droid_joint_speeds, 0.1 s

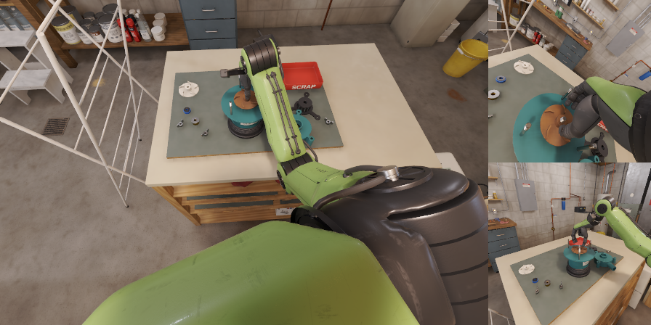R joints 27 11 106 -95 16, 587 -245 196, 3 -1 -100, 95 -30 3, 42, tips 15 17 125, 24 74 126, 6 75 126, -10 40 66. Torso joints 820. Base. Head -24 63. Camera 108 -26 695, 41 -18 -89, -40 -92 0

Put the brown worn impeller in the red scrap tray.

[-0.10, -0.01, -0.07, 0.18, 0.02, 0.66, 0.000, 0.000, 0.000, 0.000, 0.000, 0.000, 0.000, -0.012, 0.000, 0.000, 0.000, 0.000, 0.000, 0.000, 0.000, 0.00, 0.00, 0.00]
